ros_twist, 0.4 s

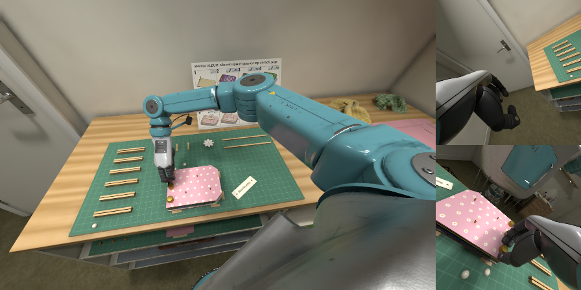R 475 -97 59, 0 1 -100, -81 58 0, 21, tips 15 29 124, 24 64 125, 6 65 126. L 362 417 355, 0 0 -100, -100 0 0, 13, tips 17 -27 107, 17 -67 108, 6 -44 74. Base. Head -37 47. Camera 141 -48 519, 54 -41 -73, -60 -80 0

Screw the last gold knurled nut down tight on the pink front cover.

right_twist: {linear: {x: 0.001, y: 0.001, z: -0.001}, angular: {x: 0.00, y: 0.02, z: 1.21}}
right_gripper: {position: 0.021}
right_thumb: {thumb_x: 0.000, thumb_y: 0.000, thumb_z: 0.000}
right_index: {index_x: 0.000, index_y: 0.000, index_z: 0.000}
right_middle: {middle_x: 0.000, middle_y: 0.000, middle_z: 0.000}
left_twist: {linear: {x: 0.000, y: 0.000, z: 0.000}, angular: {x: 0.00, y: 0.00, z: 0.00}}
left_gripper: {position: 0.013}
left_thumb: {thumb_x: 0.000, thumb_y: 0.000, thumb_z: 0.000}
left_index: {index_x: 0.000, index_y: 0.000, index_z: 0.000}
left_middle: {middle_x: 0.000, middle_y: 0.000, middle_z: 0.000}
cmd_vel: {linear: {x: 0.000, y: 0.000}, angular: {z: 0.000}}
head: {pan: 0.00, tilt: 0.00}
